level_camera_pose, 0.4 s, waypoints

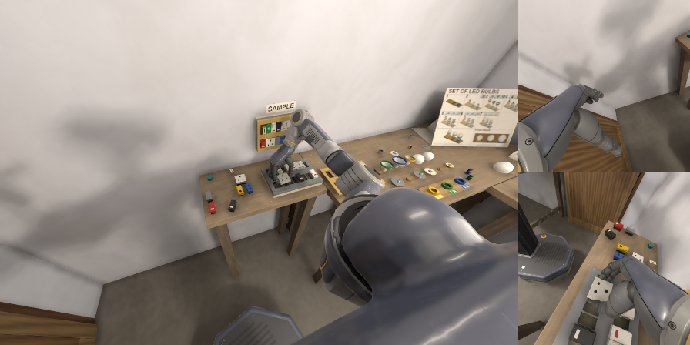R 103 522 498, 21 95 -23, -94 13 -32, 40, tips 15 19 124, 24 74 125, 6 74 125, -10 43 56, -22 41 51. L -467 271 29, 0 100 0, 57 0 -82, 96, tips 15 12 123, 21 -106 124, 4 -106 125, -13 -107 122, -28 -104 102. Base. Head -35 45. Camera 586, 0 70 71, 100 0 0
R526631375521595477406513468040t500500500i500500500m500500500r500500500l500500500 L383568257500600500557500418096t500500500i500500500m500500500r500500500l500500500 B500500500 E500500

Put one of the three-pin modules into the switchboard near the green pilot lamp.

R526632375520595477406513469025t501518497i499492499m500493498r500499500
